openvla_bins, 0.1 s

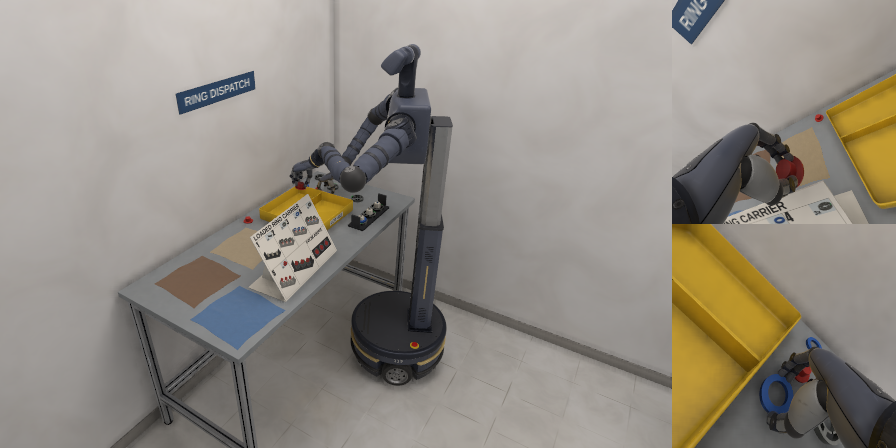R -55 -176 2684, 1 86 51, -92 -20 35, 50, tips 14 12 124, 24 78 126, 7 77 125, -10 43 56, -22 42 51. L -154 -180 2094, -13 82 55, 93 30 -23, 20, tips 15 -28 125, 24 -61 126, 6 -64 125, -10 -43 56, -22 -42 51. Base. Camera 1246, 0 -86 -51

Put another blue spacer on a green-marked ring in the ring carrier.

128 125 126 128 128 128 95 128 128 128 128 128 128 128 128 128 128 128 128 128 128 128 128 128 128 128 128 128 13 128 128 128 128 128 128 128 128 128 128 128 128 128 128 128 128 128 128
